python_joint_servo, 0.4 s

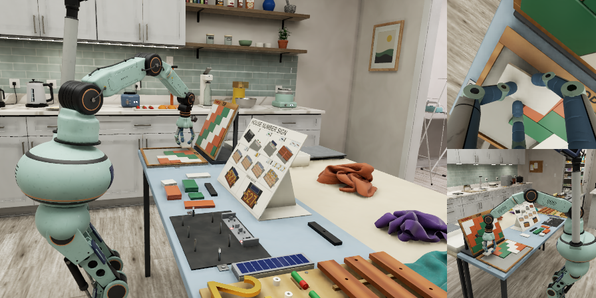R joints -36 57 62 4 51 124, 513 419 862, 0 15 -99, -2 -99 -15, 34, tips 0 -16 143, 28 9 146, -28 8 146. Torso joints 290. Base. Camera -56 -1372 1232, 41 89 -21, 91 -41 3
arm.servo_j([-0.621, 0.996, 1.078, 0.068, 0.884, 2.160])
arm.gripper.move(0.034)
arm.move_thumb(0.000, -0.016, 0.143)
arm.move_index(0.028, 0.009, 0.146)
arm.move_middle(-0.028, 0.008, 0.146)
torso.move(0.290)
base.move(0.000, 0.000, 0.000)

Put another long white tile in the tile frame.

arm.servo_j([-0.650, 1.070, 0.954, 0.045, 0.914, 2.289])
arm.gripper.move(0.019)
arm.move_thumb(0.000, -0.016, 0.142)
arm.move_index(0.009, 0.005, 0.139)
arm.move_middle(-0.009, 0.005, 0.139)
